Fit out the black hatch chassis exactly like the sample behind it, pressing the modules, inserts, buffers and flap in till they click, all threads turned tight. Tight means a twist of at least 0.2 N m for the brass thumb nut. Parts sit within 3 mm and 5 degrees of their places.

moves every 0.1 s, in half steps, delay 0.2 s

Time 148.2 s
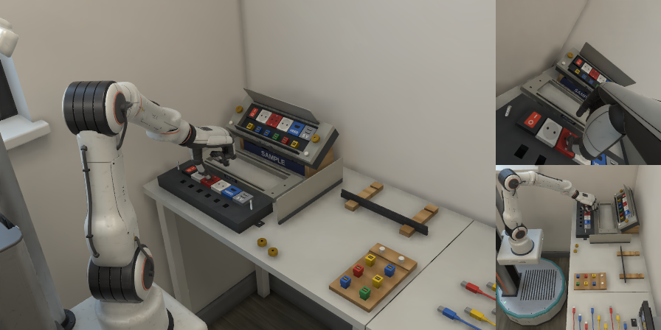C531 R457713600512598513570482570031t521530676i522604678m509562606r486557594l470555585e419603478

R504544498500502497500
R505546497
Rt504498502
Rt505498502
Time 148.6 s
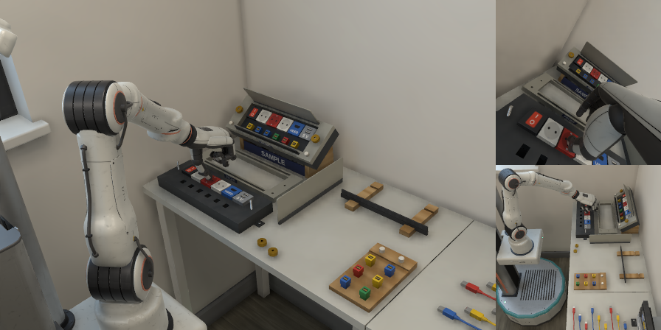C531 R456714601510599513570484569031t518530676i522604678m509562606r486557594l470555585e419603479

Rt506499502
R502544491t505502501i500498500
R502520489t504505500i500495500
R502496489
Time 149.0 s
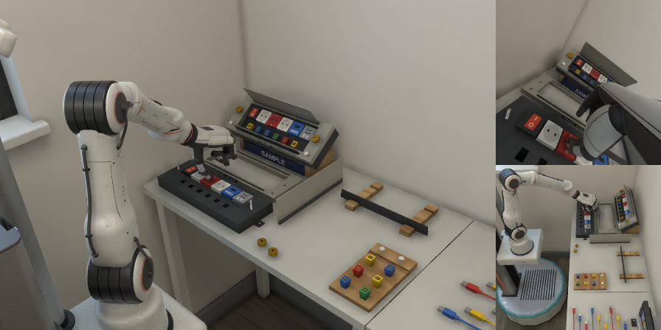C531 R457714601510599514570483569035t518527676i522604678m509562606r486557594l470555585e419603479

R505476491t502504500i499495500
R508460491t500503500
R519458472503500497500t500503500i500498500
R535464448t501500500i500498500
